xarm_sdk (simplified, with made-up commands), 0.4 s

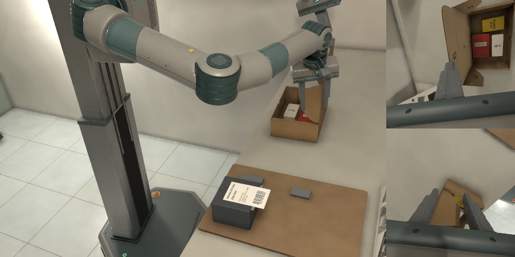R 688 -64 187, 5 24 -97, -97 -20 -10, 56. L 723 125 318, 34 -5 -94, -93 12 -34, 0. Base. Camera 678 -1174 843, -29 78 -55, 96 28 -10
right.set_servo_cartesian([687.6, -64.1, 187.2, -173.8, 12.9, -76.8])
right.set_gripper_position(374)
left.set_servo_cartesian([723.3, 124.7, 318.3, -160.0, -0.6, -97.4])
left.set_gripper_position(0)
base.move(0.0, 0.0, 0.0)

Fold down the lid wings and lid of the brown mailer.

right.set_servo_cartesian([687.5, -64.0, 187.2, -173.8, 12.9, -76.8])
left.set_servo_cartesian([688.0, 128.4, 308.4, -159.9, -0.6, -97.4])
